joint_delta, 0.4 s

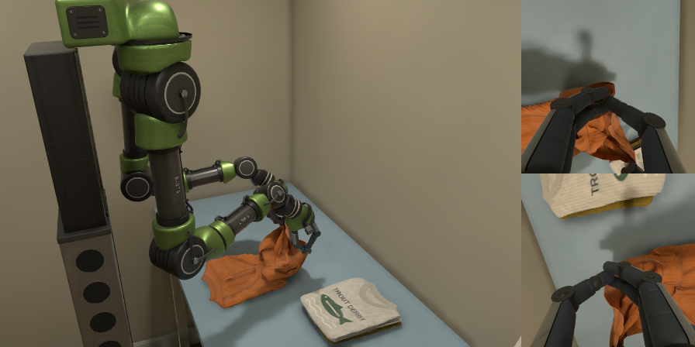R joints -31 -7 104 -31 -52 -140, 494 -49 922, 24 0 -97, -97 0 -24, 0, tips 0 -1 140, 12 2 143, -12 4 144. L joints -6 -12 109 20 -45 153, 496 147 921, 24 -7 -97, 88 -41 24, 0, tips 0 2 140, 12 -8 145, -12 -6 144. Torso joints 753. Base. Camera -47 -1130 1693, 32 86 -39, 93 -36 -3

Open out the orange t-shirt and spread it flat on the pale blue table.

R548583386535538467500t500514491i500487493m500485492 L503593385491510508500t500485491i500516492m500515493 B500500500
